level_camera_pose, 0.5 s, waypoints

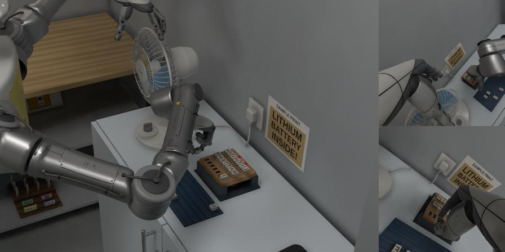R 35 1067 1467, 0 100 0, 89 0 46, 6, tips 16 34 134, 18 64 135, 7 48 71, -11 44 62. L -136 742 1563, 0 100 0, -99 0 -16, 104, tips 9 10 133, 25 -112 135, 6 -113 135, -11 -113 131. Base. Camera 1990, 0 56 83, 100 -1 0
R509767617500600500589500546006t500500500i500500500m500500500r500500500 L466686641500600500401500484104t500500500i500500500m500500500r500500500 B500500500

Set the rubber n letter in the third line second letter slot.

R526775606500600500588500547000t502516495i502485494m500501497r500503498 L466686640500600500401500484104
